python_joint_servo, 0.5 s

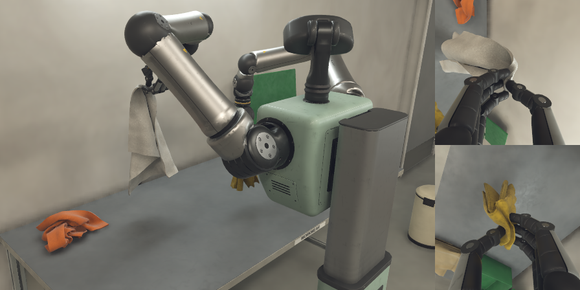R joints 129 38 -121 112 -74 26 120, 494 -214 268, -1 0 -100, 78 63 0, 8, tips 0 -11 143, 23 11 145, 0 15 147, -23 9 145. L joints 150 32 -111 114 -71 1 -6, 595 132 523, 76 -1 -64, 64 4 76, 2, tips 0 6 142, 23 -5 144, 0 -14 147, -23 -3 144. Torso joints 745. Base. Camera -531 963 814, 66 -67 -34, -71 -70 2
right.servo_j([2.250, 0.672, -2.116, 1.952, -1.292, 0.451, 2.089])
right.gripper.move(0.008)
right.move_thumb(0.000, -0.011, 0.143)
right.move_index(0.023, 0.011, 0.145)
right.move_middle(0.000, 0.015, 0.147)
right.move_ring(-0.023, 0.009, 0.145)
left.servo_j([2.613, 0.553, -1.946, 1.994, -1.243, 0.017, -0.110])
left.gripper.move(0.002)
left.move_thumb(0.000, 0.006, 0.142)
left.move_index(0.023, -0.005, 0.144)
left.move_middle(0.000, -0.014, 0.147)
left.move_ring(-0.023, -0.003, 0.144)
torso.move(0.745)
base.move(0.000, 0.000, 0.000)

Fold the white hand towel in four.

right.gripper.move(0.000)
right.move_thumb(0.000, -0.001, 0.139)
right.move_index(0.023, 0.006, 0.143)
right.move_middle(0.000, 0.006, 0.144)
right.move_ring(-0.023, 0.005, 0.144)
left.servo_j([2.666, 0.570, -1.931, 2.057, -1.249, -0.089, -0.066])
left.gripper.move(0.000)
left.move_thumb(0.000, -0.003, 0.138)
left.move_index(0.023, -0.003, 0.144)
left.move_middle(0.000, -0.003, 0.143)
left.move_ring(-0.023, -0.002, 0.144)
